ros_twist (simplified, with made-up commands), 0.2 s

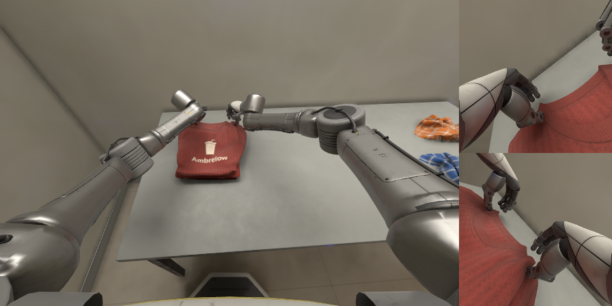R 864 -19 873, 19 10 -98, 87 45 22, 36, tips 14 24 134, 25 77 135, 6 77 135, -11 78 132. L 887 178 858, 9 1 -100, -100 -2 -9, 32, tips 15 -27 134, 25 -75 135, 6 -75 135, -11 -76 132. Base. Head 0 49. Camera 135 0 1445, 66 0 -75, 0 -100 0

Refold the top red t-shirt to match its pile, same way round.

right_twist: {linear: {x: -0.006, y: 0.000, z: -0.026}, angular: {x: 0.00, y: 0.00, z: 0.00}}
right_gripper: {position: 0.036}
right_thumb: {thumb_x: 0.000, thumb_y: 0.000, thumb_z: 0.000}
right_index: {index_x: 0.000, index_y: 0.000, index_z: 0.000}
right_middle: {middle_x: 0.000, middle_y: 0.000, middle_z: 0.000}
right_ring: {ring_x: 0.000, ring_y: 0.000, ring_z: 0.000}
left_twist: {linear: {x: -0.006, y: -0.004, z: -0.025}, angular: {x: -0.02, y: 0.02, z: -0.01}}
left_gripper: {position: 0.032}
left_thumb: {thumb_x: 0.000, thumb_y: 0.000, thumb_z: 0.000}
left_index: {index_x: 0.000, index_y: 0.000, index_z: 0.000}
left_middle: {middle_x: 0.000, middle_y: 0.000, middle_z: 0.000}
left_ring: {ring_x: 0.000, ring_y: 0.000, ring_z: 0.000}
cmd_vel: {linear: {x: 0.000, y: 0.000}, angular: {z: 0.00}}
head: {pan: 0.00, tilt: 0.00}
